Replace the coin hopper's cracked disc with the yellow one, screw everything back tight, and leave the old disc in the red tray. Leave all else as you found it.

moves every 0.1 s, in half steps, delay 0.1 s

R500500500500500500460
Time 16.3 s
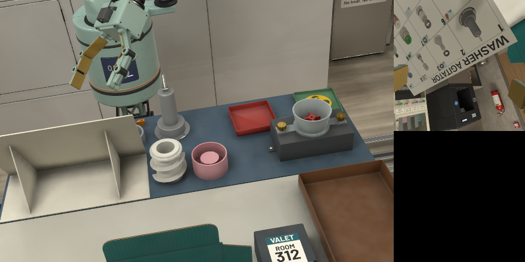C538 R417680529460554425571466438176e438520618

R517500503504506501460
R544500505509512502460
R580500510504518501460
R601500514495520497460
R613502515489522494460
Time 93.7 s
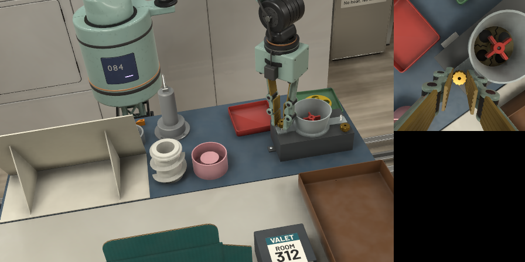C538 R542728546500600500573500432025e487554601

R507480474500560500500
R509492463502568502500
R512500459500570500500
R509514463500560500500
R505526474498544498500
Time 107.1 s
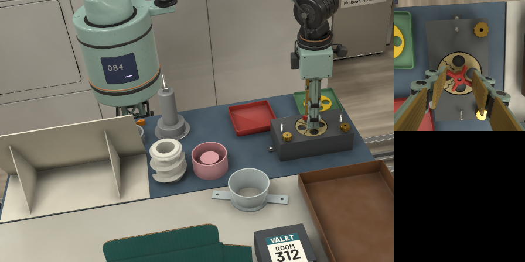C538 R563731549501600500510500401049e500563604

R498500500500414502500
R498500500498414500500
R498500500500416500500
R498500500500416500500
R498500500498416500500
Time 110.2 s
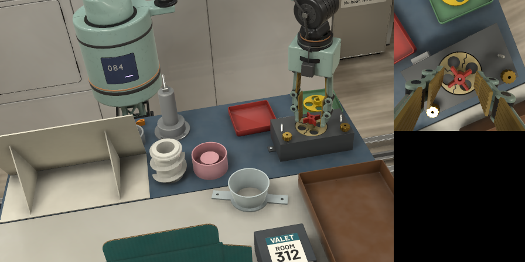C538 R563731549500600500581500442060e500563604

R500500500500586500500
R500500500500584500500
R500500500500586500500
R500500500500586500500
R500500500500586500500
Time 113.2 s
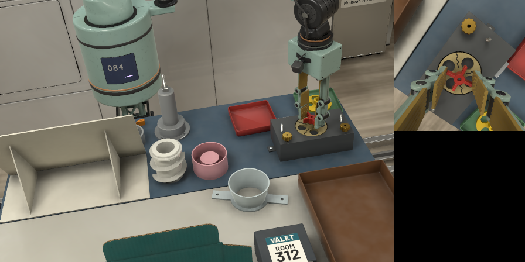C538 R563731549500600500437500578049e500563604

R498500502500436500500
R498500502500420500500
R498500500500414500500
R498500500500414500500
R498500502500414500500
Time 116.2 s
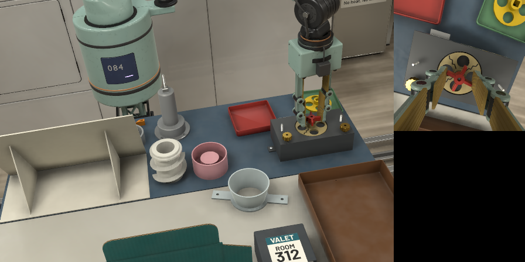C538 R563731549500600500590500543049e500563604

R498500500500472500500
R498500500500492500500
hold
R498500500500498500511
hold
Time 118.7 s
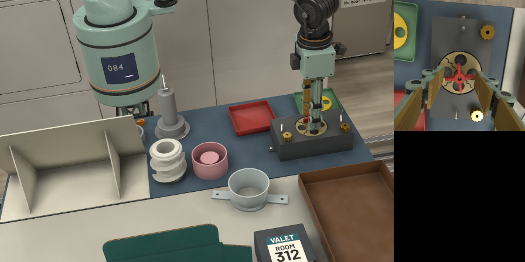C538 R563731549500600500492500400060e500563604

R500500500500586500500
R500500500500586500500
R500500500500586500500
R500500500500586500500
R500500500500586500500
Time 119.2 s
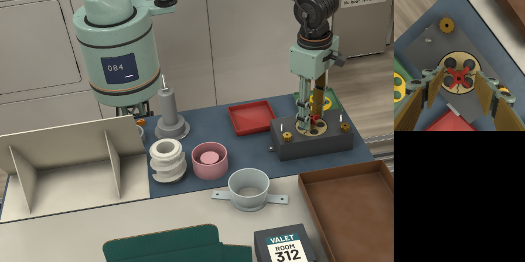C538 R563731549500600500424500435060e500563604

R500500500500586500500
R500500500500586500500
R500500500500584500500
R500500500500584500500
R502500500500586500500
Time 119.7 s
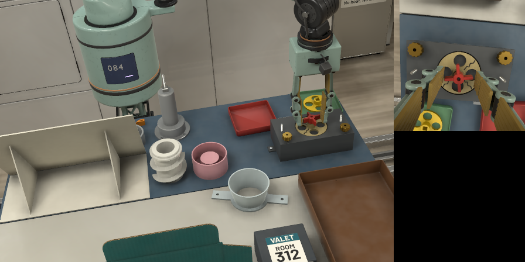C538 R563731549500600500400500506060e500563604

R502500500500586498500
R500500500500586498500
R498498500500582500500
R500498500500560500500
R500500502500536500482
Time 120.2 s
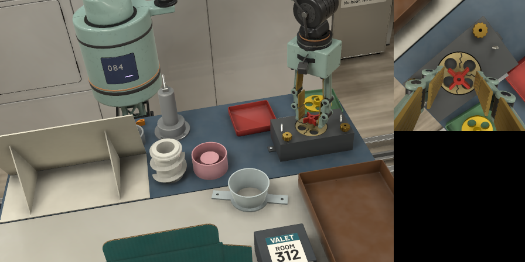C538 R563731549500600500432500573060e500563604

R500500502500516500500
hold
hold
R498500500502496500500
R498500500502484500500
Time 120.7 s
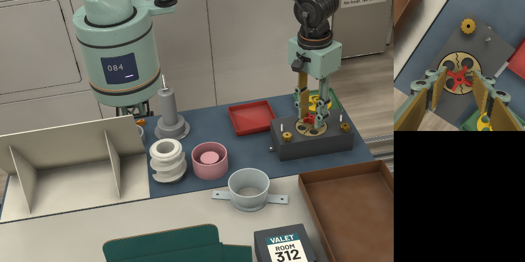C538 R563731549500600500440500580049e499563604

R498500500500466500490
R500500502500444502500
R500500502500424502500
R498500502500416500500
R498500500500414500500
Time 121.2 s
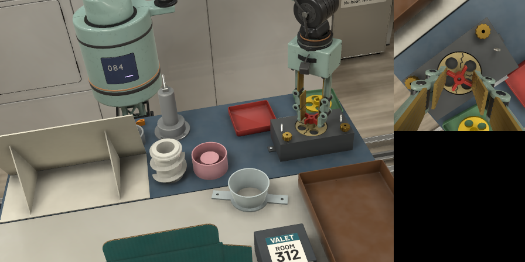C538 R563731549500600500411500546049e499563604

R498500500500414500500
R498500502500414500500
R498500502500414500500
R498500502500414500500
R498500502500414500500
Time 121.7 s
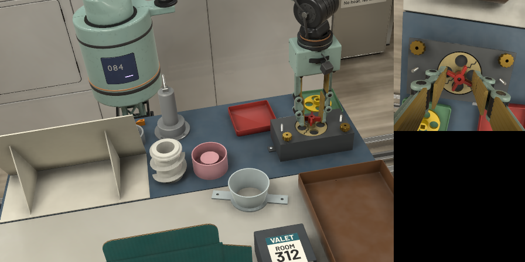C538 R563731549500600500404500471049e499563604

R498500502500414500500
R498500502500414500500
R498500500500414502500
R498500500500414502500
R498500500500414502500
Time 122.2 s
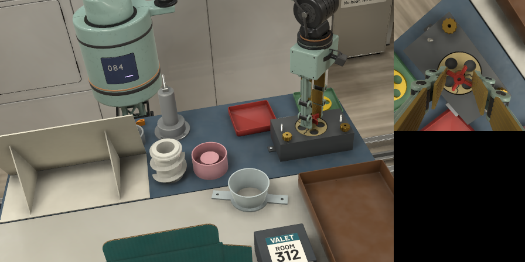C538 R563731549500600500451500413049e499563604

R498500502500414500500
R498500502498414500500
R498500500498414500500
R498500500500414502500
R498500500500414502500
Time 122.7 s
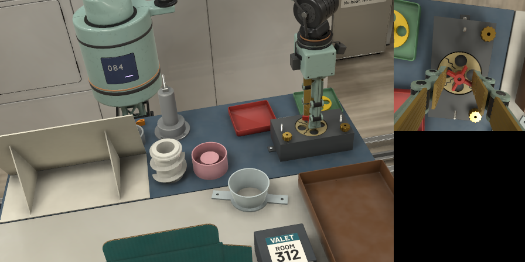C538 R563731549500600500526500403049e499563604

R498500500500414500500
R498500500500414500500
R498500500500414500500
R498500500498414500500
R498500500498414500500
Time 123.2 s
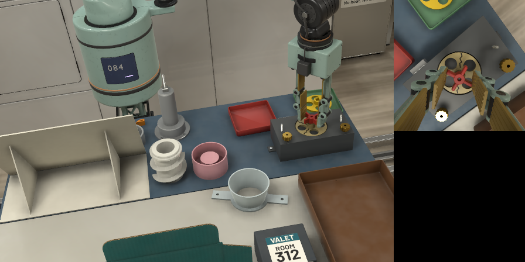C538 R563731549500600500586500449049e499563604

R498500500498414500500
R498500500500414500500
R498500500500414500500
R498500500500414500500
R498500500500414500500
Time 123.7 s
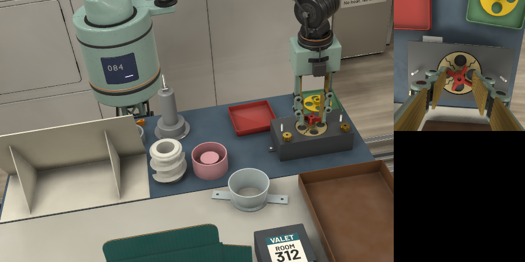C538 R563731549500600500597500523049e500563604

R498500500500428500500
R498500500500458500500
hold
hold
R498500500500500500511
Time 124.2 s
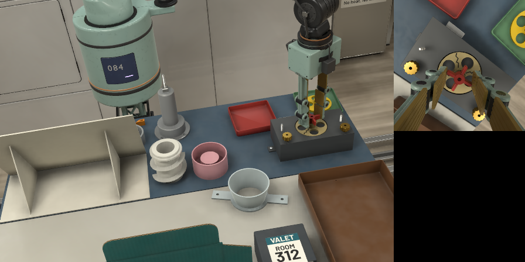C538 R563731549500600500580500560049e500563604

hold
hold
hold
hold
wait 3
R500500500500502500500
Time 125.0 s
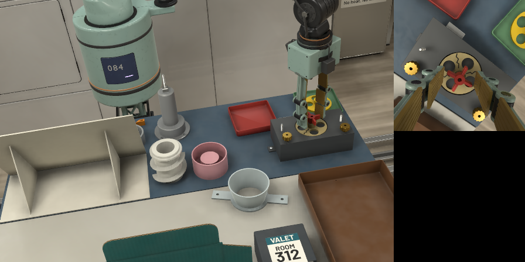C538 R563731549500600500580500560060e499563604

R500500500500528500500
R502500500500562500500
R502500500500582500500
R500500500500586500500
R500500500500586500500
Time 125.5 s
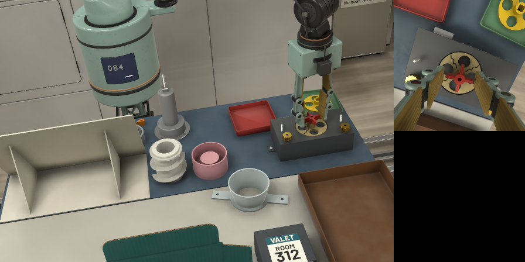C538 R563731549500600500598500520060e500563604

R500500500500586500500
R500500500500586500500
R500500500500586500500
R500500500500586500500
R500500500500586500500
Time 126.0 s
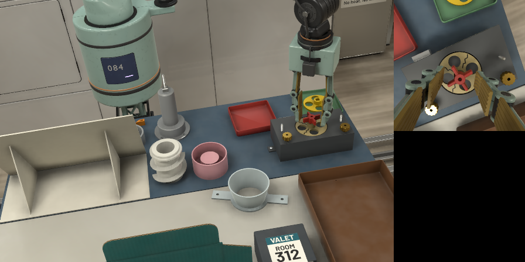C538 R563731549500600500584500446060e500563604

R500500500500586500500
R500500500500586500500
R500500500500586500500
R500500500500586500500
R500500500500584500500
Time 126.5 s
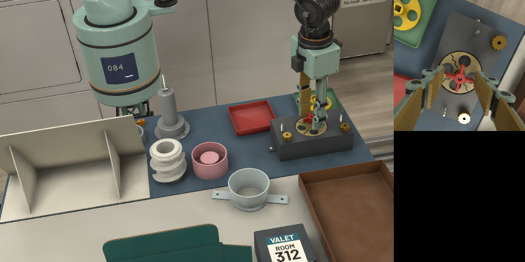C538 R563731549500600500521500402060e500563604

R500500500500584500500
R500500500500586500500
R500500500500586500500
R500500500500586500500
R500500500500586500500
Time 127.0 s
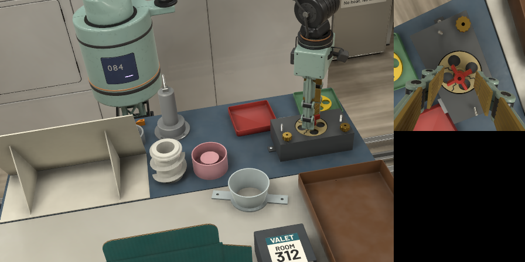C538 R563731549500600500447500415060e500563604

R500500500500586498500
R500500500500586498500
R500500500500586500500
R500500500500584500500
R500500500500586500500
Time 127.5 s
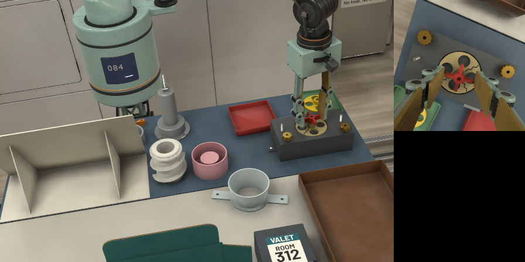C538 R563731549500600500403500477060e499563604

R500498500500586500500
R500500500500586500500
R500502500500584500500
R500500500500586500500
R502500500500580500500
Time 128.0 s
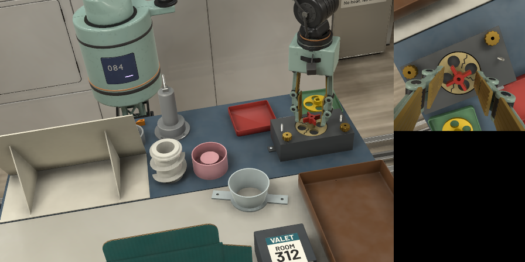C538 R563731549500600500415500552060e500563604

R500500500500558500500
R500500500500534500482
R500500500500514500500
hold
hold
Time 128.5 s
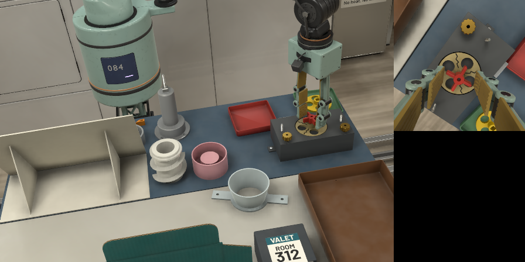C538 R563731549500600500440500580050e500563604

hold
hold
R500500502500496500500
R500500502500484500490
R500500502500466500500
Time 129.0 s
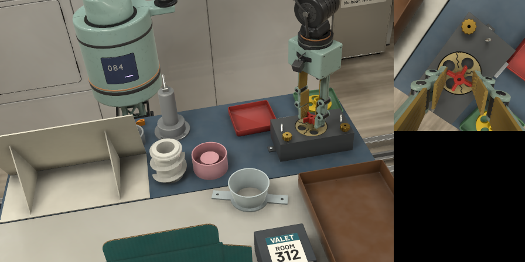C538 R563731549500600500436500577049e500563604

R498500500500442500500
R498500500500424500500
R498500502500416500500
R500500502500416500500
R498500502500416500500
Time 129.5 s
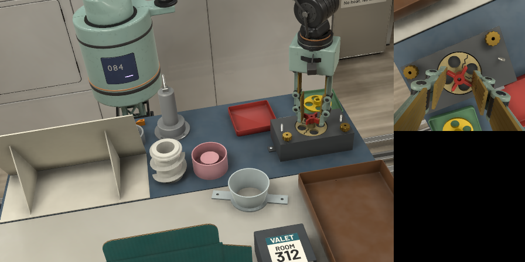C538 R563731549500600500403500524049e500563604

R498500502500416500500
R498500502500416500500
R498500502500414500500
R498500502500414500500
R498500502500414500500
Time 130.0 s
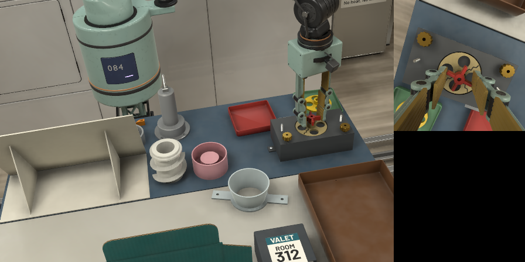C538 R563731549500600500413500451049e499563604

R498500502500412502500
R498500502500412502500
R498500502500412500500
R498500500500412500500
R498500500500412502500
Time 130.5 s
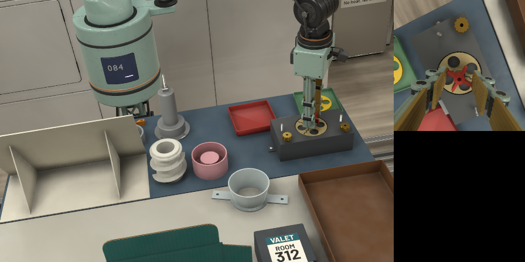C538 R563730549501600500473500404049e499563604

R498500500500412502500
R498500500500412500500
R498500500500412500500
R498500500500414502500
R498500500498414502500
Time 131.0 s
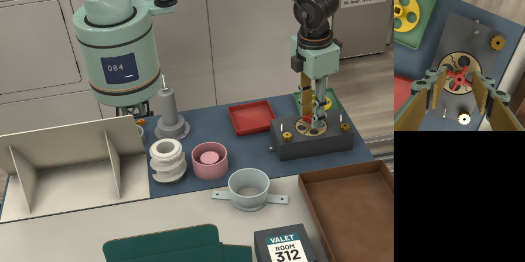C538 R563730549500600500549500413049e500563604

R498500500500412500500
R498500500500412500500
R498500500500412500500
R498498500498414500500
R498498500500416500500
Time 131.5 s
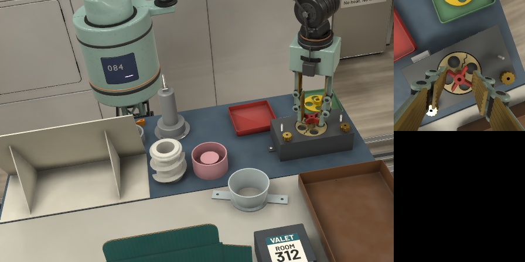C538 R563730549500600500596500473048e499563604

R498496500500416500500
R498496500500416500500
R498494500498416500500
R498494500500416500500
R498494500500430500500
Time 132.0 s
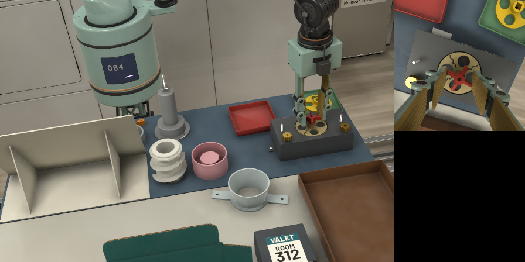C538 R563730549500600500589500546048e499563604

R500496500500462500500
hold
hold
hold
R500486500500516500500
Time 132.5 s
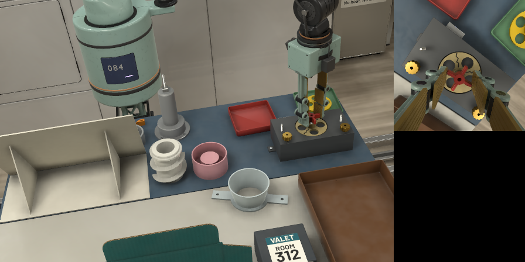C538 R563729549500600500580500560048e499562605

R496474501500534500500
R479470506500554500500
R461482510500566500500
R444492516502574500500
R436496517502576502500
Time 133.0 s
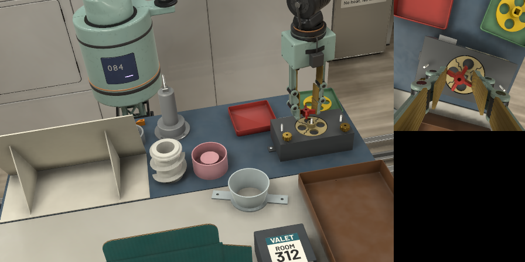C538 R556724551501600499599499516048e494555607

R436502517502574502500
R442506518502570502500
R456520513501554504500
R471534508501534504500
R486542503501516504500
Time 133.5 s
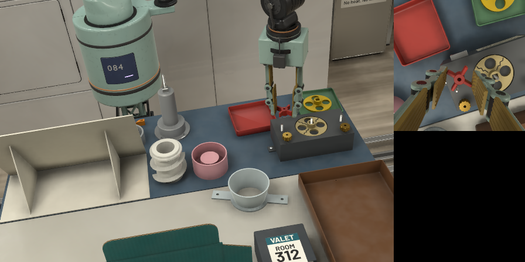C538 R543728555500600500593500463048e489552606

R496542501
R500530500500500500500
R500514500500500498511
R498502500
R500502500
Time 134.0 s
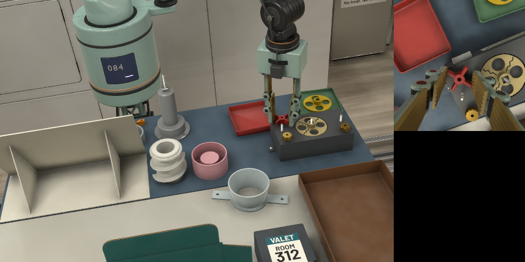C538 R543734555500600500592500461056e491555604

hold
hold
hold
hold
R500474500
R502450500500502500500
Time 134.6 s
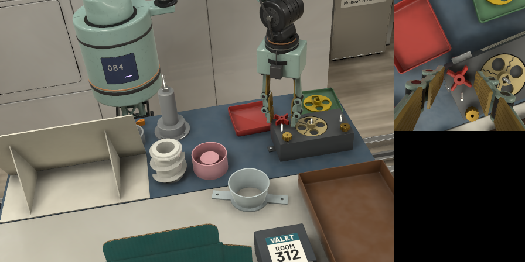C538 R543733555500600500592500461060e491555605

R506442499498514498500
R512456498497530496500
R517472494494548491500
R521478494493562487480
R525488495495568485500
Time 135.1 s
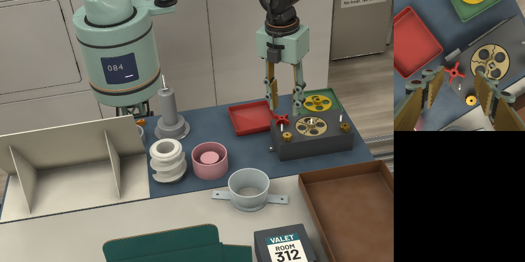C538 R546722554505600495575493434060e486547610

R527492492497568484500
R527496492496568482500
R527498492498568480500
R527500494499568478500
R525500495501568477500
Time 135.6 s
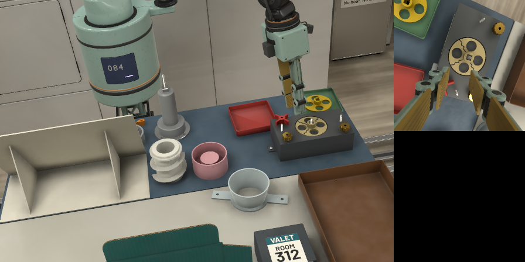C538 R553721552515598486520483404040e486545612

R525500493503566477500
R525500493503566475500
R525500493505566474500
R525504495507564474500
R525508493507560474500
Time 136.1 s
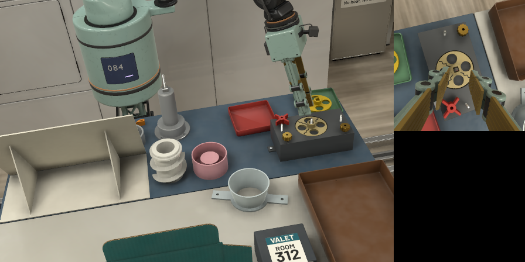C538 R560722550525594478459490409040e487545614

R519518494507552476500
R514530497505536483500
R508540498502518489500
R506546501501506496500
R502546502500502498500
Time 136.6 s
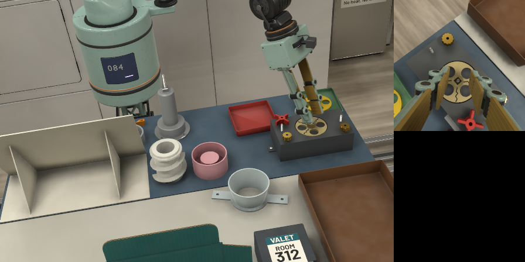C538 R563730549530591474435500424040e492551611

R500534500
R500514502500500500474
hold
R500502500
hold
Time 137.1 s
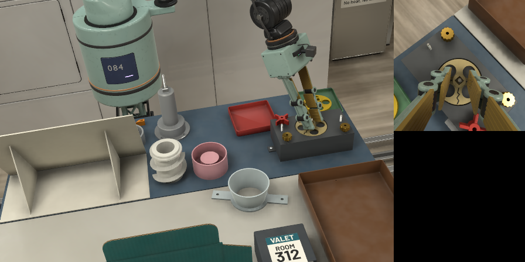C538 R563734549530591474434500425023e494554609

hold
hold
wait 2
R500474500
R498448500
R489432508
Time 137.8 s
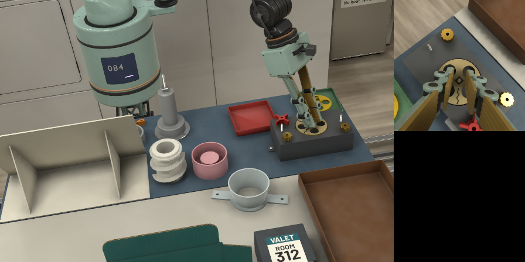C538 R563729549531591473434500425023e491550611

R479440517
R454462536
R434480555
R418498566
R410502570
